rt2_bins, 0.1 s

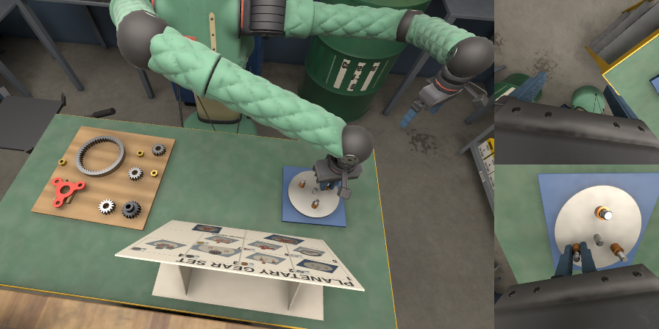R 690 434 38, 0 0 -100, 17 -98 0, 15. L 494 704 130, 0 0 -100, 50 -87 0, 110. Camera 1044 203 746, -50 -1 -86, -4 100 2

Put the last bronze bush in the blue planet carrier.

0 127 128 128 128 126 128 196 128 128 128 128 128 128 0
